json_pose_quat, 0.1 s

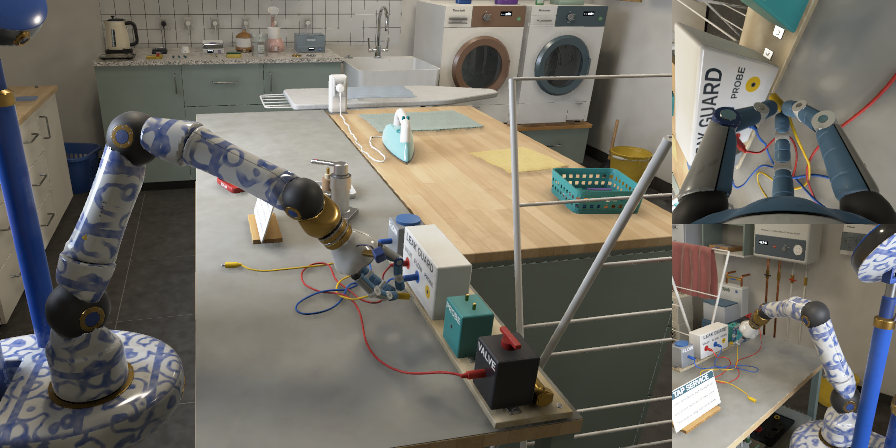R 642 -67 69, 66 -2 -75, -75 2 -66, 6, tips 0 -17 147, 8 1 148, -8 2 148. Base. Camera 390 -1007 634, 14 90 -41, 99 -15 2
{"arm": {"position": [0.642, -0.067, 0.069], "rotation": [0.244, -0.653, 0.671, -0.251], "gripper": 0.006, "thumb": [0.000, -0.017, 0.147], "index": [0.008, 0.001, 0.148], "middle": [-0.008, 0.002, 0.148]}, "base": [0.000, 0.000, 0.000]}

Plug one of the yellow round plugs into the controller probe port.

{"arm": {"position": [0.654, -0.067, 0.067], "rotation": [0.269, -0.678, 0.637, -0.249], "gripper": 0.002, "thumb": [0.000, -0.017, 0.146], "index": [-0.005, 0.000, 0.142], "middle": [0.005, -0.001, 0.141]}}
